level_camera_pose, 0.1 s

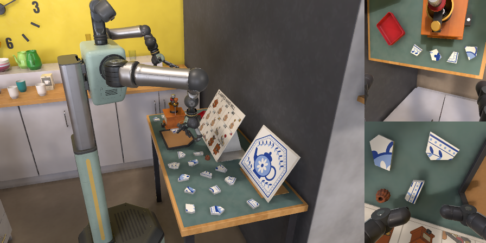R 36 801 1423, 1 100 4, -64 -3 77, 33, tips 0 -26 129, 23 103 129, 0 24 130, -23 101 130. L -139 579 1942, 34 94 -8, -92 32 -23, 126, tips 0 76 145, 23 -103 129, 0 -74 147, -23 -103 129. Base. Camera 903, -1 44 90, 100 3 0
R509700606501600504436497577033t500500500i500500500m500500500r500500500 L465645735534594492408532477126t500500500i500500500m500500500r500500500 B500500500

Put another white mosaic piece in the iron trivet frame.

R513701592507600501466502594033t500500501r500502499 L465645736534594492408532478126
